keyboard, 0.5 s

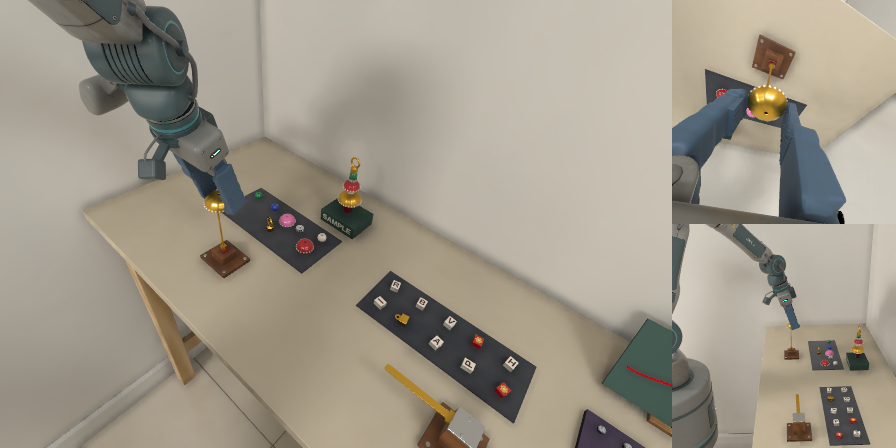R -171 360 466, 9 95 30, -84 -9 54, 45. Camera 503, 7 66 74, 99 -10 0

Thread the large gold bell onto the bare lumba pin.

> s7 x5
